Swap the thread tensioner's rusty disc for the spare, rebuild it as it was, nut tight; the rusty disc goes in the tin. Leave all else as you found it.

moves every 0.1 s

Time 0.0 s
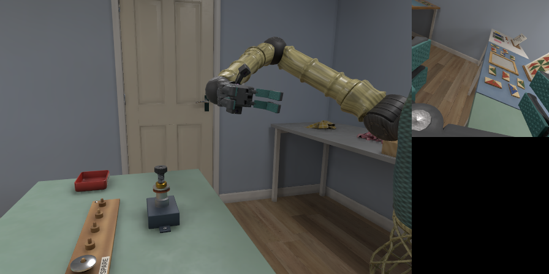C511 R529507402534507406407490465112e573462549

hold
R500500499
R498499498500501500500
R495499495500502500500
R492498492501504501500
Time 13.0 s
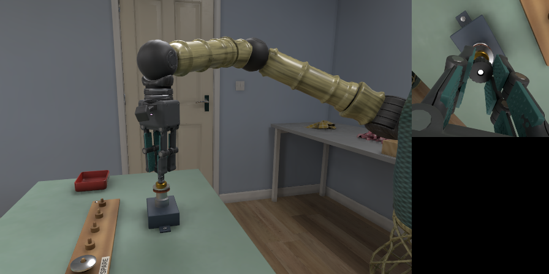C511 R473543396500600500412500548024e541472495

R500500500500448500500
R501500500500448500500
R501500500500448499500
R501500500500447499500
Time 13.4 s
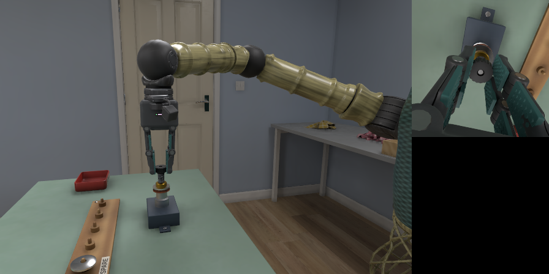C511 R473543396500600500404499472024e539477497

R501500499501447499500
R501500499501447499500
R501500500501447499500
R501500500501448499500
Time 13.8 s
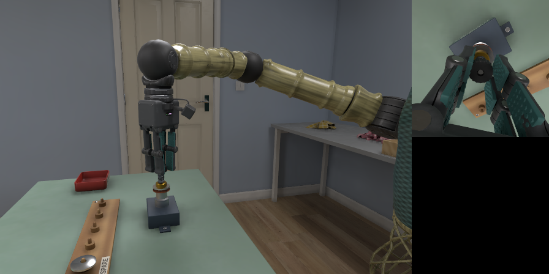C511 R473543396499600500453499412024e537482498

R501500500501447499500
R501500500501448499500
R501500500501450499500
R501500500501459499500
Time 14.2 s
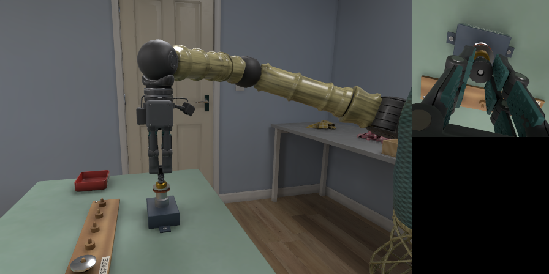C511 R473543396499600499519499402024e536487499

R502500500501475499514
R502500500501503499500
R501500500501528500500
R500500499500543500500e504485496
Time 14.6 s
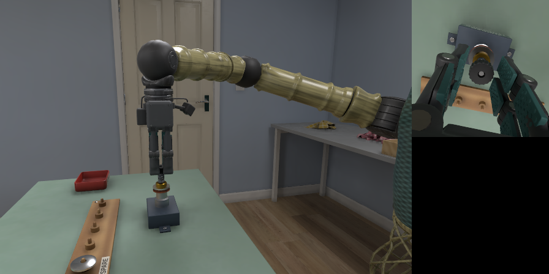C511 R473543396500600500512500401038e536487499

R501499499500550500500
R501499500500552500500
R500499500500552501500
R500500500500553501500
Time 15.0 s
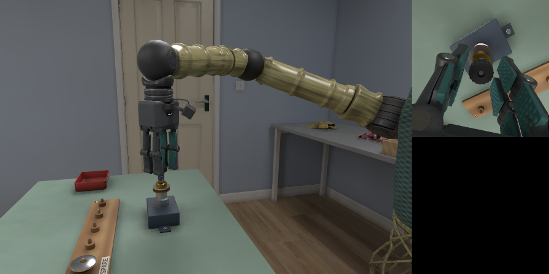C511 R473543396500600500438500421038e538480497

R500499500500553500500
R501500499500553500500
R500500499500552501500
R500499500500552501500
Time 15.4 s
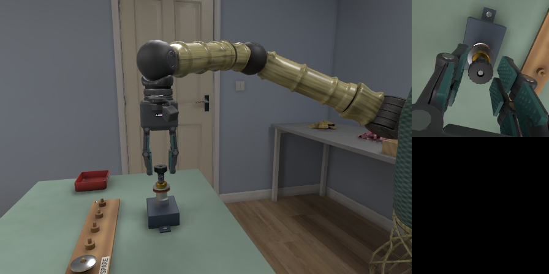C511 R473543396500600500401500489038e540475495

R501499500499552501500
R501499500500553500500
R500500500500553500500
R500500499500553501500
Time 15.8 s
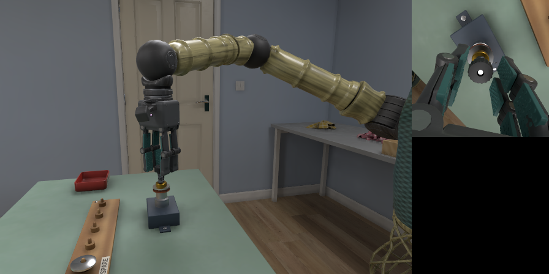C511 R473543396500600500423500564038e542469493

R501499500500552501500
R501499500500552501500e508483491
R500499500500554501500
R500500499500555500500
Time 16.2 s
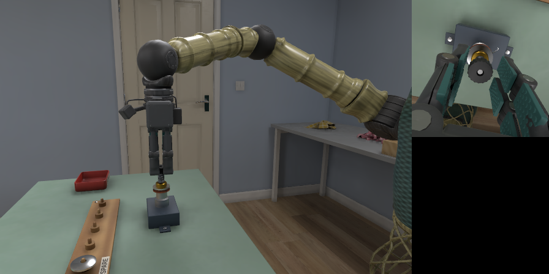C511 R473543396500600500482500598038e545462489

R500499500500555500500
R500500500500551501500
R501499500500543501500e509483489
R501499500500530501500
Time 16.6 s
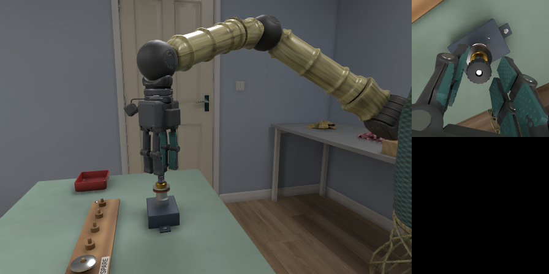C511 R473543396500600500559500581038e549455485

R500499499500513500500
hold
R500500500500500500500
hold
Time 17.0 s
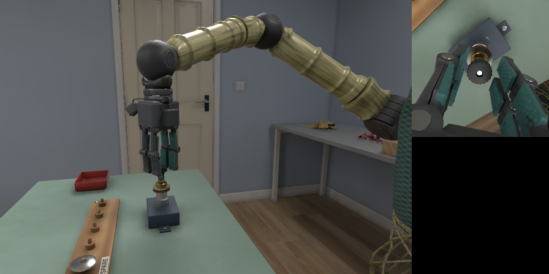C511 R473543396500600500564500576038e549454483

hold
hold
R500500500500485500477
R500500500500469500500
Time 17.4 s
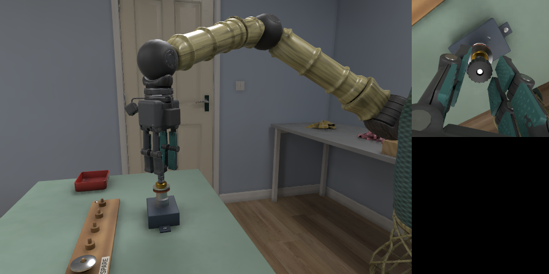C511 R473543396500600500552500586025e549455484

R500500500500457500500
R501500501500449499500
R501500500500446499500
R501500500501445499500
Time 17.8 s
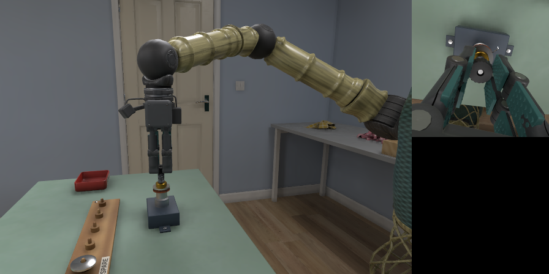C511 R473543396500600500479500598024e545462489

R501500500501446499500
R501500500500446499500
R501500500500447499500
R501500500500448499500
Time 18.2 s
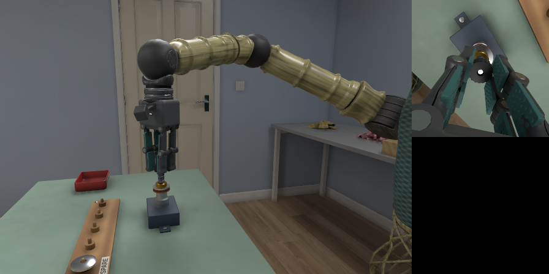C511 R473543396500600500415500552024e542469493

R501500500501448499500
R501500500501447499500
R501500500500447499500
R501500500500447499500
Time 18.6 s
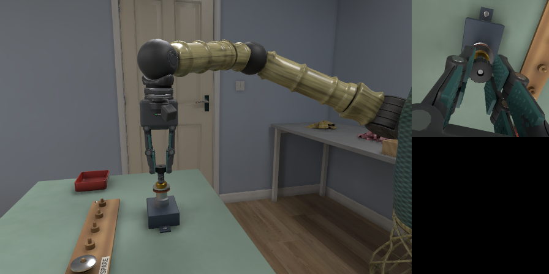C511 R473543396499600500403499475024e540475496

R501500500501448499500
R501500500501448499500
R501500500501447499500
R501500500501448499500
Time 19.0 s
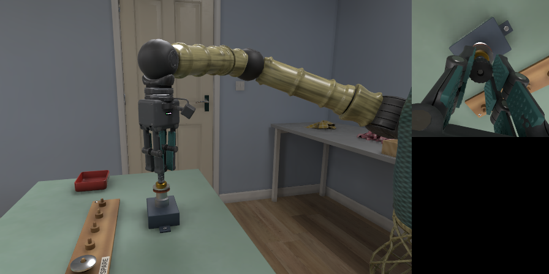C511 R473543396499600499449499414024e538480498

R501500500501451499500
R501500500501458499500
R501500500502472499514
R501500500502493499500
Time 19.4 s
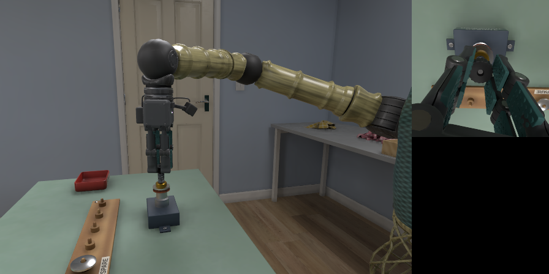C511 R473543396500600499499499400029e537484499

R501500500501516499500e504487494
R501500499500536500500e508477493
R501499499500548501500
R501499500500552500500
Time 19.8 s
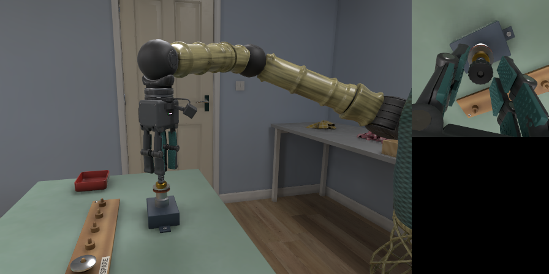C511 R473543396500600500454500411038e539477496

R500499500500553500500
R500500500500553500500
R500499499500552501500
R501499500500553501500e507482493
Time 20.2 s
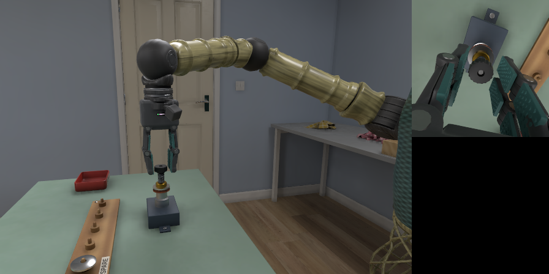C511 R473543396500600500404500471038e541472494

R501500500500553501500
R500499500500552500500
R500500500500553500500
R500500500500553501500
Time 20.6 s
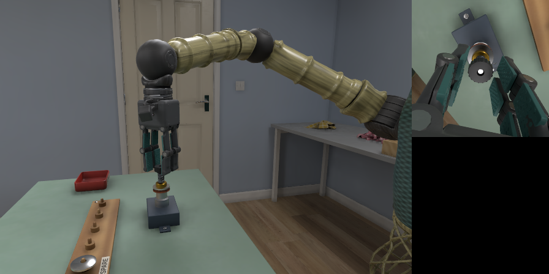C511 R473543396500600500418500557038e544465491

R501499499500554501500
R501498499500552501500e506489494
R500500500500548501500
R500500500500548500500
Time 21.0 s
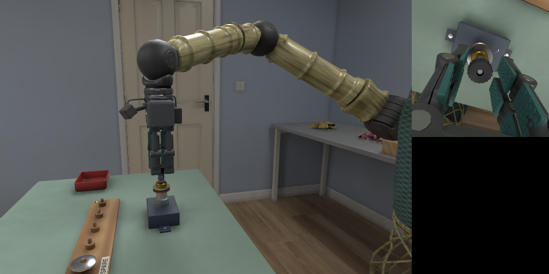C511 R473543396500600500480500598038e547459487

R501499500500551500500
R501499499500554501500
R501499500500555501500e512480483
R500500500500546501500
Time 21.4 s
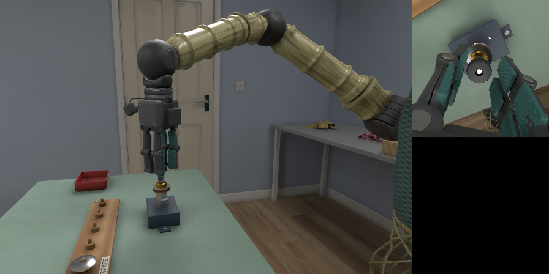C511 R473543396500600500549500587038e551452481

R500499500500529500500
R500500500500515500500
hold
hold
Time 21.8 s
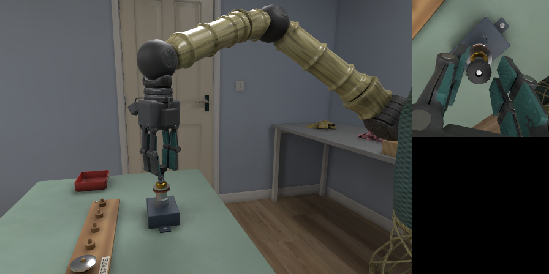C511 R473543396500600500572500570038e552449479

hold
hold
R500500500500485500477
R501500500500469500500
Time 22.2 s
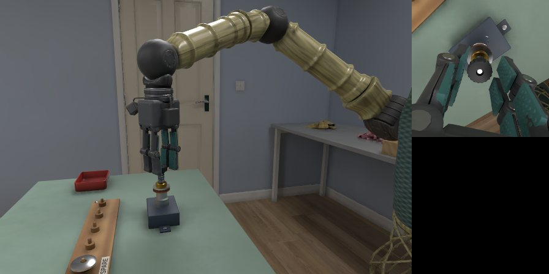C511 R473543396500600500560500580032e552450480

R500500500500457500500
R501499501500450499500
R501499500500446499500
R501499500501445499500
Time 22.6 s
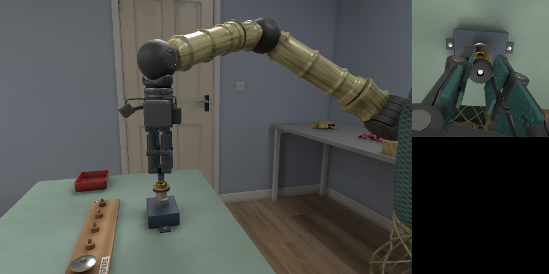C511 R473543396500600500488500599024e548457486

R501499500501445499500
R501499500500446499500
R501499500500446499500
R501499500500447499500e493514507
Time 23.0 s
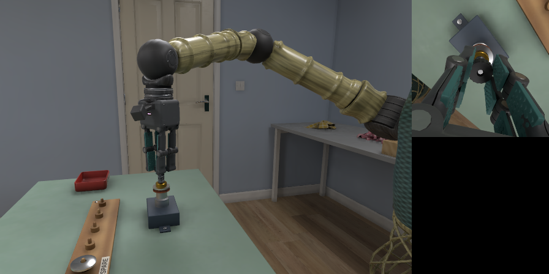C511 R473543396500600500419500559024e544465491

R501499500500447499500
R501499500501448499500
R501499500501447499500
R501499500501447499500
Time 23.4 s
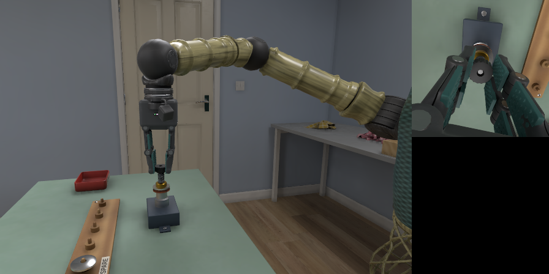C511 R473543396499600500401499484024e541471494

R501499500500448499500
R501499500500447499500
R501499500501448499500
R501499500501447499500
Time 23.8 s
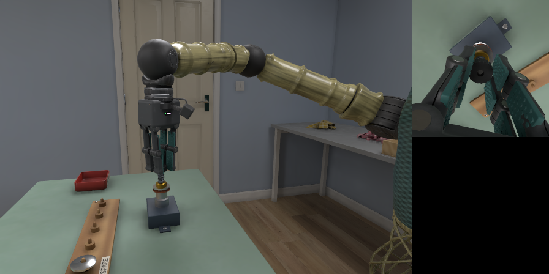C511 R473543396499600499443499418024e539477497

R501499500501451499500
R501499500501459499500
R501499500501474499514
R501499500501496499500
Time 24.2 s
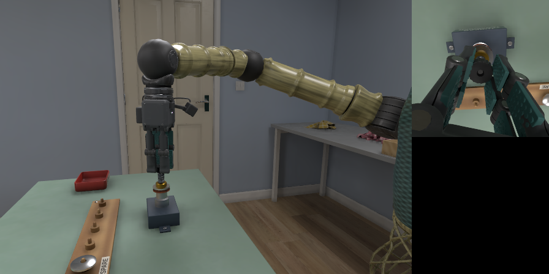C511 R473543396500600499488499401027e538481498

R501499500501518499500e504488494
R501500500501538500500
R501499499501549500500
R501500499500553500500
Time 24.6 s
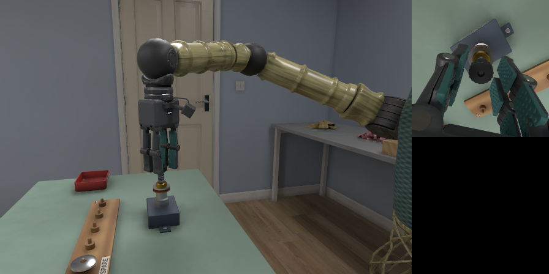C511 R473542396500600500436500423038e539476496

R500500500500553501500
R500499500500553501500
R501499500500552500500e507483494
R500500500500552500500
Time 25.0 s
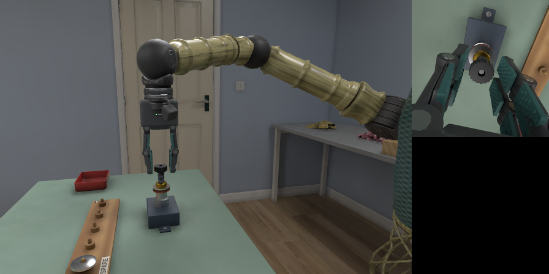C511 R473543396500600500400500492038e542470493

R500499500500553501500
R500500500500553501500
R501499500500552501500
R501500499500553501500
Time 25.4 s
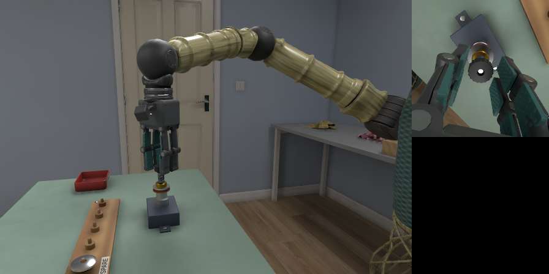C511 R473543396500600500425500566038e545463490

R501499499500554501500
R500499500500555500500e510481487
R500499500500555500500
R500500500500555501500
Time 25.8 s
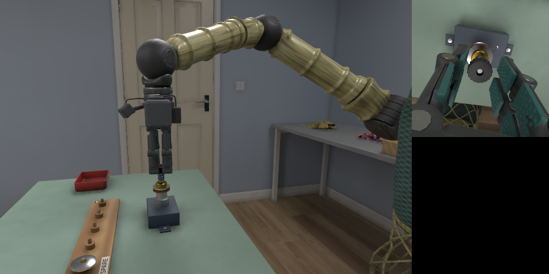C511 R473543396501600500498500600038e549455484

R501500500500555501500
R501499500500556501500
R501499499500552501500e513482480
R500499499500537500500
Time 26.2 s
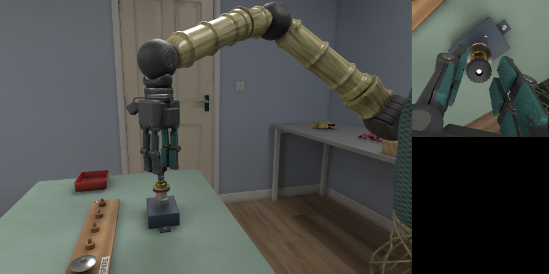C511 R473543396500600500570500572038e554448477

R500499500500521500500
R500500501500509500500
hold
hold
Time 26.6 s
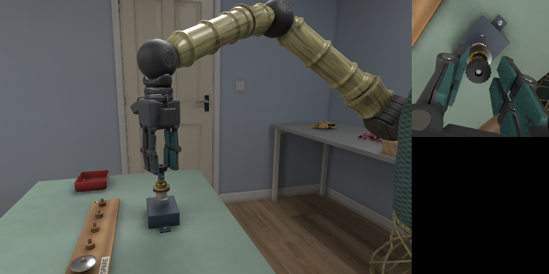C511 R473543396500600500578500562038e555446475

hold
R500500500500486500477
R500500500500470500500
R500500500500457500500
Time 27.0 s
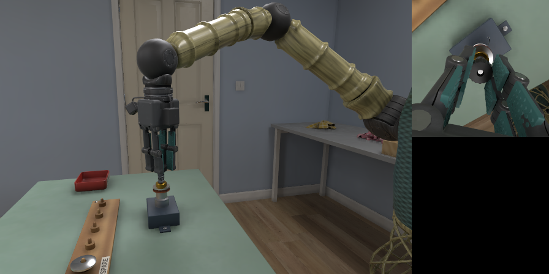C511 R473543396500600500556500583024e553448478

R501500501501449499500
R501500500500445499500e489517515
R501500500500444499500
R501500500500445499500
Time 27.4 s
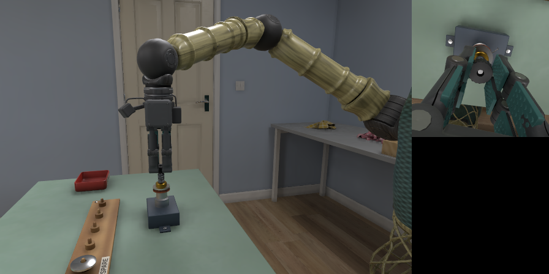C511 R473543396500600500478500597024e549455484

R501500500500445499500
R501500500501445499500
R501500500501445499500
R501500500501446499500
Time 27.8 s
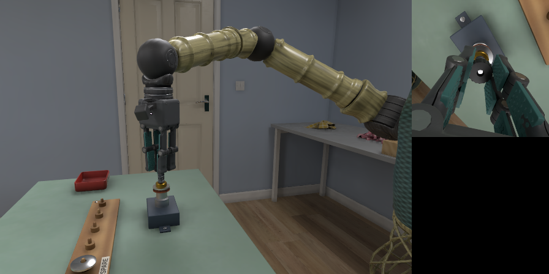C511 R473542396500600500413500549024e545463490

R501500500500447499500
R501499500500447499500
R501499500501448499500
R501499500501448499500
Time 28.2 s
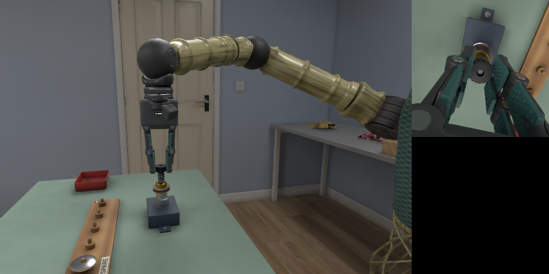C511 R473542396500600500404500472024e542470494

R501499500500447499500
R501499500500448499500
R501499500501448499500
R501499500501452499500
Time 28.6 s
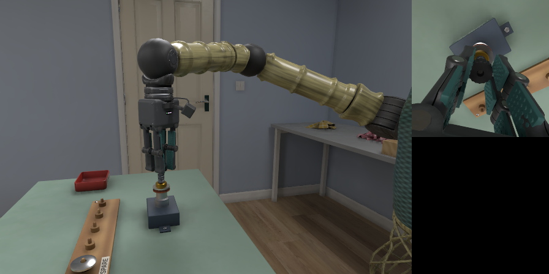C511 R473542396499600500452499412024e539476496

R501499500501459499514
R501499500501477499500
R501499500501498499500
R501500499500521500500
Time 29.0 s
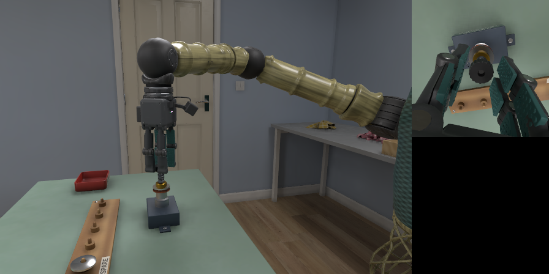C511 R473542396500600500472500404038e538479497

R500501499500540500500e504488496
R500500500500549500500
R501499500500552500500
R501500500500553500500
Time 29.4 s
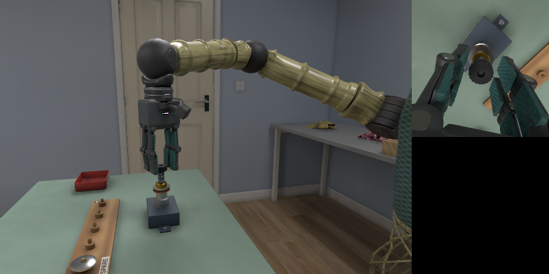C511 R473543396500600500415500448038e540474495

R500499500500552501500
R500499500500553501500
R501499499500552500500
R500499500500553500500e508483491
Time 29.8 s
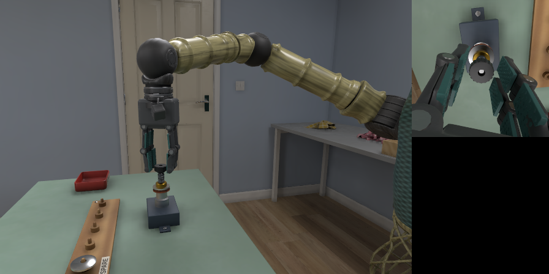C511 R473542396500600500401500515038e542468493

R500500500500553501500
R501499500500552501500
R501499499500553501500
R500500500500554500500
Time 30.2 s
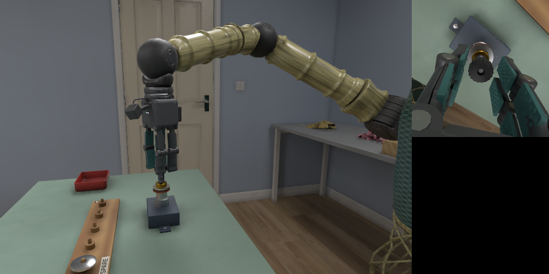C511 R473542396500600500450500587038e546460488

R500500500500555500500
R501499500500555501500e511480485
R500499500500556501500
R501499499500555501500
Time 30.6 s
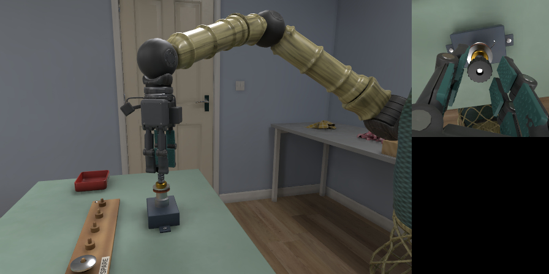C511 R473542396500600500532500595038e550453482

R500500500500555501500
R500500500500551500500
R501499500500536500500e509488484
R500499500501520500500
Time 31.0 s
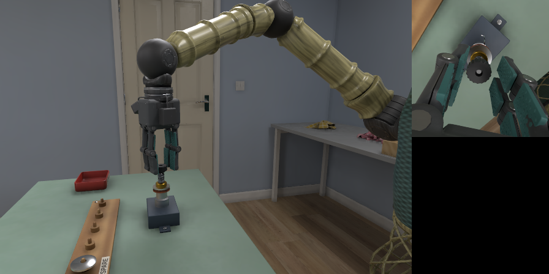C511 R473542396500600500582500557038e555446475

R500499500500508500500
hold
R500500500500500500500
hold
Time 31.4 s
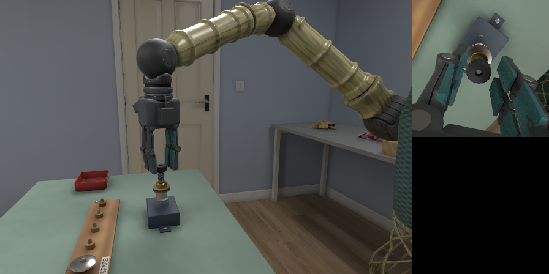C511 R473542396500600500584500553038e555446474

R501500499500496500477
R501500500500484500500
R500500501500470500500
R501500500501456499500
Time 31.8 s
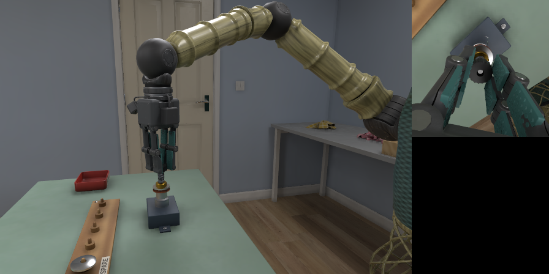C511 R473542396500600500563500577024e554448477

R501500500500448499500
R501500500500445499500
R501500500500444499500
R501500500500444499500e490516514
